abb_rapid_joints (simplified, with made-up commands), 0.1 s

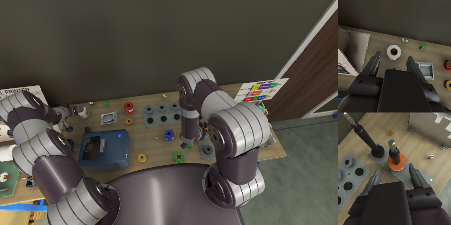R joints -14 29 62 101 49 -48 13, 368 -243 124, 46 -47 -76, -71 -71 1, 75. L joints 32 73 2 78 -64 -23 37, 603 438 122, 66 0 -75, 0 -100 0, 71. Torso joints 891. Base. Camera 12 -10 903, 52 -9 -85, -16 -99 0
T_ROB_R: MoveAbsJ [-13.9,28.7,62.4,101.3,49.4,-48.2,13.4], v10, fine, tool0;
T_ROB_R: g_MoveTo 74.9;
T_ROB_L: MoveAbsJ [32.3,72.9,2.3,78.5,-64.0,-23.1,36.5], v10, fine, tool0;
T_ROB_L: g_MoveTo 70.8;
Set_torso [890.8];
Set_base [0.0,0.0,0.0];

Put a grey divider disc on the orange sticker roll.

T_ROB_R: MoveAbsJ [-22.3,29.7,58.6,101.4,58.8,-45.3,11.7], v400, fine, tool0;
T_ROB_L: MoveAbsJ [32.2,73.1,2.2,78.3,-64.2,-23.0,36.8], v10, fine, tool0;
